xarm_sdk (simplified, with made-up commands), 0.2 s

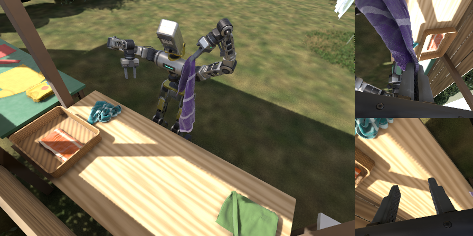R 390 -130 1173, 29 16 -94, -86 48 -18, 47. L 328 297 1440, 35 -51 -78, 90 -3 43, 3. Base. Camera 1099 672 1936, -57 -32 -75, -55 84 6
right.set_servo_cartesian([390.1, -130.4, 1173.1, -169.1, 16.1, -116.2])
right.set_gripper_position(360)
left.set_servo_cartesian([328.4, 297.4, 1439.8, 151.5, 26.8, 74.4])
left.set_gripper_position(23)
base.move(0.0, 0.0, 0.0)

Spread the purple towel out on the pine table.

right.set_servo_cartesian([404.6, -120.9, 1167.8, -170.1, 19.1, -108.7])
left.set_servo_cartesian([329.7, 292.4, 1437.4, 151.7, 26.4, 74.5])
left.set_gripper_position(30)
